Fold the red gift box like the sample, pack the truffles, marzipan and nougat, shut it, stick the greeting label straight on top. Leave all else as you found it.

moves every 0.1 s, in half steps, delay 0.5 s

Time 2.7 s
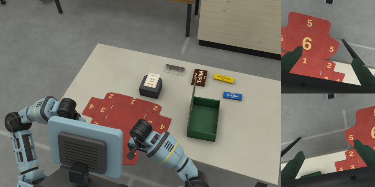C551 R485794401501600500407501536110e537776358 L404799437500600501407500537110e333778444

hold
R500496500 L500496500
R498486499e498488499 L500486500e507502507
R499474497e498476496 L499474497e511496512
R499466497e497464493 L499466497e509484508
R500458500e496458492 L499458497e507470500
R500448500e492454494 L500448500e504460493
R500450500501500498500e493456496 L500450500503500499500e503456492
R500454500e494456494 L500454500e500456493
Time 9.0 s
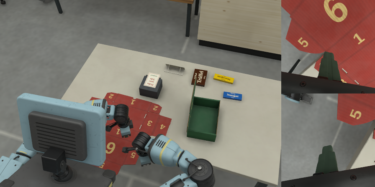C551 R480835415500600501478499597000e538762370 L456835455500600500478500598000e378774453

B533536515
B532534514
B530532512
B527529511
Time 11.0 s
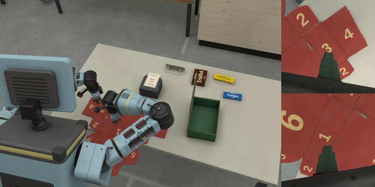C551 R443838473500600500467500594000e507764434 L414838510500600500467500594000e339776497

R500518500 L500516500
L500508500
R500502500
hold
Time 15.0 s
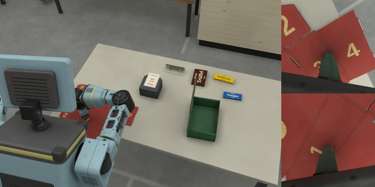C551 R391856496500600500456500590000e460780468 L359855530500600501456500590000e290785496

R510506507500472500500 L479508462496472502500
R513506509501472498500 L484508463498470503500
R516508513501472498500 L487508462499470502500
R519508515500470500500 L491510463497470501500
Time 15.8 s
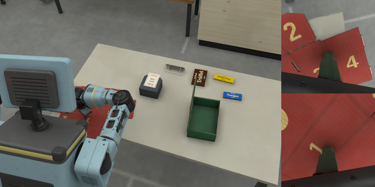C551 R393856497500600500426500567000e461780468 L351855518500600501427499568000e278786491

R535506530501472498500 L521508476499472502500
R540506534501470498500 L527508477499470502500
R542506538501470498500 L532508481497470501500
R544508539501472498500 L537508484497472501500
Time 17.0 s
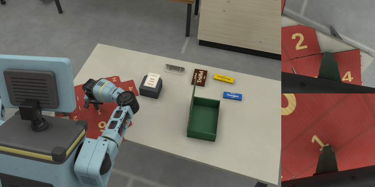C551 R410856515500600500400500509000e467780466 L364855505499600501401499511000e289791494

hold
hold
hold
R502508501500500500500 L491494525
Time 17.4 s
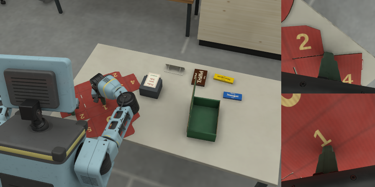C551 R419856523500600500400500494000e466781466 L374855506499600500400499494000e298793496

L475484553
L455484585
L446494599
L453506584
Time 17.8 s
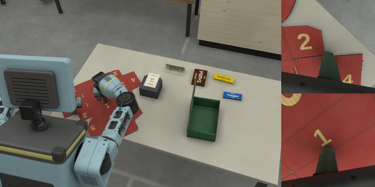C551 R421856526500600500400500490000e465782466 L377855506499600500401499490000e301793497

L470514557
L483518532
L492516519
Le502496501
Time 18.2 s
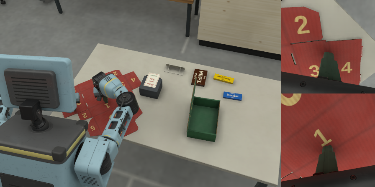C551 R421856526500600500400500490000e466782466 L370853519499600500401499490000e296791496

R502508501
hold
hold
R502508501500498500500 L497508501
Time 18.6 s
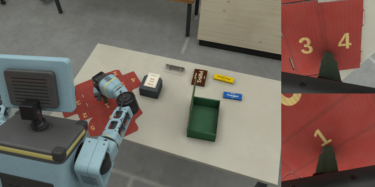C551 R421856526500600500400500490000e466782466 L364855530499600500401499490000e295791496

R501508503500496500500 L496510495500496500500
R501508503500492500500 L496510485500490500500
R499508504501486498500 L494510472499486502500
R497508505501482498500 L494510462498482503500
R496506507500480500500 L494510458496480502500
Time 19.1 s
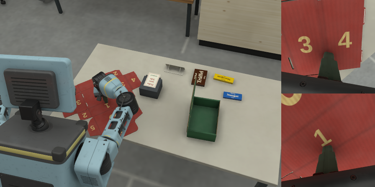C551 R421856526500600500400500490000e465782466 L364855531500600500400500490000e295791496

R494506506500478500500 L496510459497480501500
R494506506500478500500 L498510460497480501500
R494506506500478500500 L499510461499482502500
R493508507502480501500 L501510462499482502500
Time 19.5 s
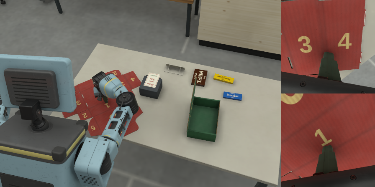C551 R421856526500600500401500484000e465782466 L364855529500600501401500484000e294791496

R494506506500484500500 L502510465496484502500
R495508504500490500500 L502510472496488502500
L502510479497492501500
hold
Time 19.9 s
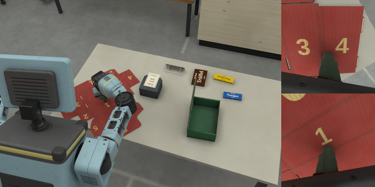C551 R420856527500600500405500469000e463782467 L363855521500600501405500470000e290792494

hold
hold
R499508502500500500500 L499510490497498501500
R497508501500498500500 L501510484497496501500
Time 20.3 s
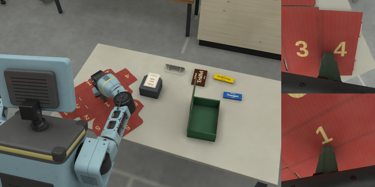C551 R419856528500600500409500458000e462782467 L363855515499600501409500458000e289793494

R497506501 L503510478497492501500
R496506502500498500500 L504510472497490501500
R496508502500496500500 L506508470499488502500
R496508502 L506508470497488501500
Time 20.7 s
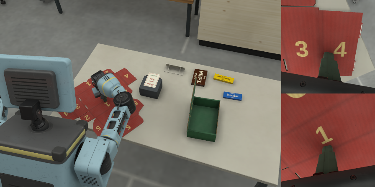C551 R419856528500600500410500457000e462782467 L363855515500600501410500456000e289793494

R498508503502498501500 L506510477497492501500
hold
hold
hold
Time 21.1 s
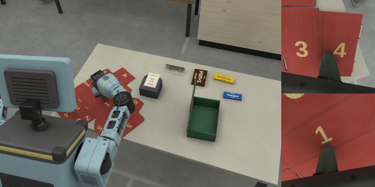C551 R418856529500600500411500455000e461782467 L364855511500600501413500451000e288794493

R499496502500500500530 L500498493497500501530
R499480502500500500540 L502482494497500501540
R497452501500502500540 L501454498499500502540
R499434497500502500540 L502438504502500501540
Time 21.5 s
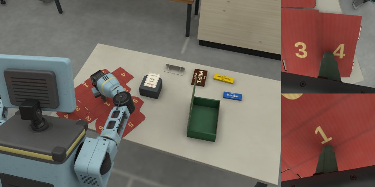C551 R418856529500600501411500454000e461783467 L364855509500600501415500447000e288795493

R500450493500510500535 L502454523512502501540
R501478484500522500500 L503480553524504499540
R500488471500542500500 L512486587542508499529e507482507
R501480460500560500500 L523474614555512496500e509478508
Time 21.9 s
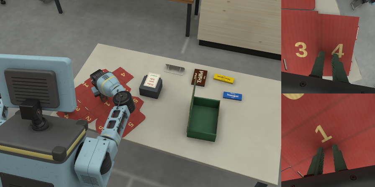C551 R418852529500600500411500454035e461780467 L364851508499600500415499447032e288793494

R501476452500570500500 L538454624563518492500e512478508
R502476451500574500500 L548440623564524490500e513482506
R501478452499572502500 L559426614566530491500e514484507
R501480452499568502500 L564416603566534491500e513484506
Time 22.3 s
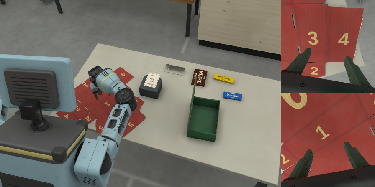C551 R418845526500600500406500465070e464776467 L365844516500599513414506449082e289790495

R501478455500566500500 L573404585565540493500e513484506
R501476455500568500500 L579396569565544495500e516486506
R501478452499570502500 L585394549566546498500e514488504
R502476451499572502500 L590392531565550500500e514488504
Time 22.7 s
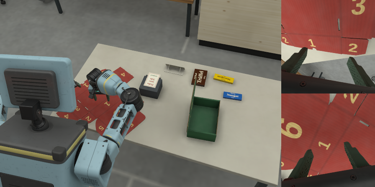C551 R418840516501600501401501516070e472772464 L374833542510583555409530470090e291785496

R500478450497574501500 L590396509564552504500e514488504
R502476451498574499500 L588406491562552508500e514490504
R501476452500572500500 L587416471560554514500e512490503
R502478453500568500500 L582430456558554517500e511492502
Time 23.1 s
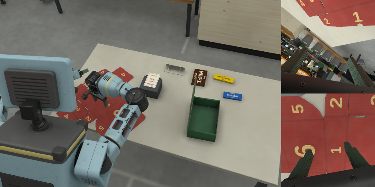C551 R418834505500600501426500567070e480767459 L392809560537544582410537521090e296781498

R501478455499566502500 L575446444557552519500e511492502
R501480460500562500500 L568464437557552523500
R499484466500550500500 L562484428555552529500
R499488476500536500500e504482493 L554502426553550533500
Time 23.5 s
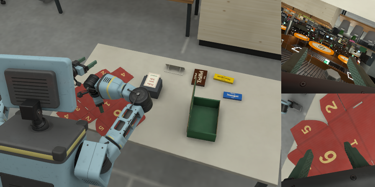C551 R419829495501600500465500594070e483763457 L408791560563513576423516561090e298779499

R501496488499518502500 L547526426549550538500
L538544429547548541500
R500500500498500499500 L525564433545546544500
L512572438543546548500
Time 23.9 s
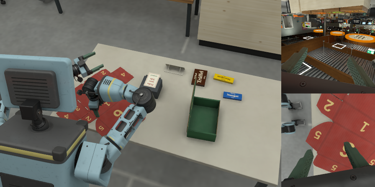C551 R419825486501600501512499599070e487759453 L424780547587499548453472584090e301776499

R500500500500500500500 L495578446541546551500
L481582456539544553500
L463584468538544554500
L447582479537544556500
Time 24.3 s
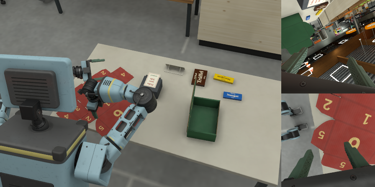C551 R419824484500600500524500597070e488757452 L434789530598518513503431572090e307770500

L428576493533542558500
L413566505531540562500
L399554515529540565500
L387540526525536567500
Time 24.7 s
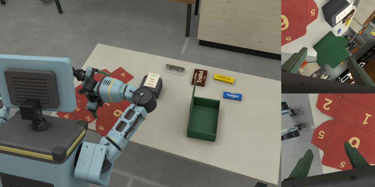C551 R419824484500600500524500597070e488757452 L430807520584554493552424539090e313759499

L382522532522532565500
L387506533518526560500
L412496528512518547500e510482492
L442492519506512531500e500500500
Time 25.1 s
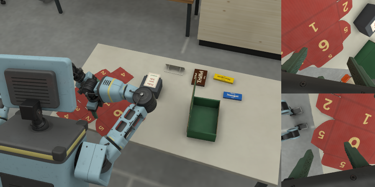C551 R419824484500600500524500597070e488757452 L415820520554583489584446506090e317752498

L470496509502504516500e499504502
Le502502501
hold
hold
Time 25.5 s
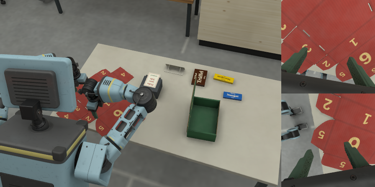C551 R419824484500600500524500597070e488757452 L391824527509600497598490480090e321743495

hold
hold
hold
L501502498
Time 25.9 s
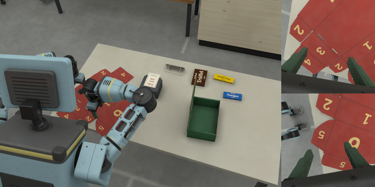C551 R419824484500600500524500597070e488757452 L385823529499600498597500477090e321743495

hold
hold
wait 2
B499501498
B499504496
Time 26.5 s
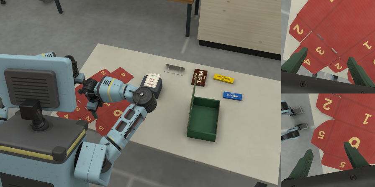C551 R419824484500600500524500597070e488757452 L385824529499600498597500477090e322743495

B499506494
B499508492
B498510490
B498512488
B497514486
B497516484
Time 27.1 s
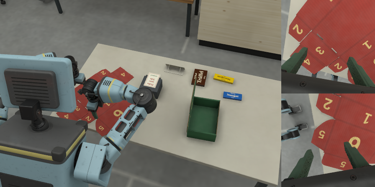C551 R419824483500600500524500597070e488757451 L386824528499600498597500477090e321743495

L500500500 B497518482
B497519480
B497521478
B496523476
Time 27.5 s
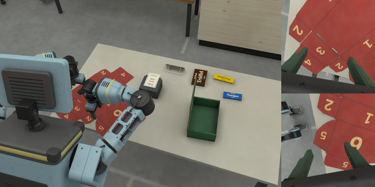C551 R417824482500600500528500596070e486757448 L386824528499600498596500473090e320743497

B496524475
B496526473
B495528472
B495529470
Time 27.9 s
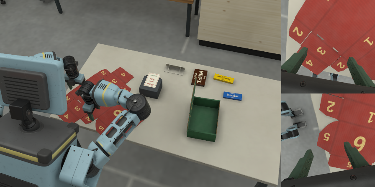C551 R414824480500600500533500594070e481757443 L386824528499600498595500468090e319743500

B495531469
B495532467
B495533466
B495534465
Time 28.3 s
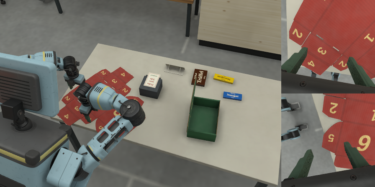C551 R411824477500600500540500592070e474757435 L386824527499600498592500461090e317743505

B495535464
B494536463
B494538462
B494539461
